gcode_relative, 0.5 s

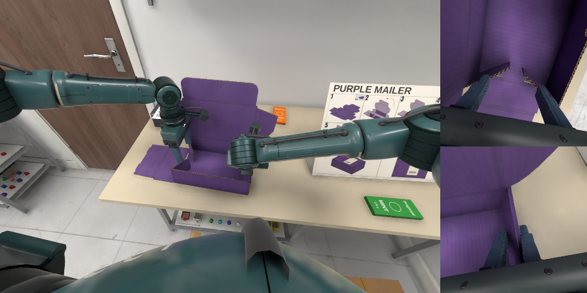R 482 -13 50, 56 -11 -82, 1 -99 14, 22. L 473 206 80, 1 -7 -100, -100 1 -1, 75. Base. Head 11 46. Camera 106 15 503, 68 13 -72, 19 -98 0

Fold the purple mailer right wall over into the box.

T1 G91 G1 X0.0 Y-0.1 Z-1.8 A5.7 B-0.1 C0.0 S9.1
T2 G91 G1 X0.0 Y0.0 Z0.0 A0.0 B0.0 C0.0 S74.0
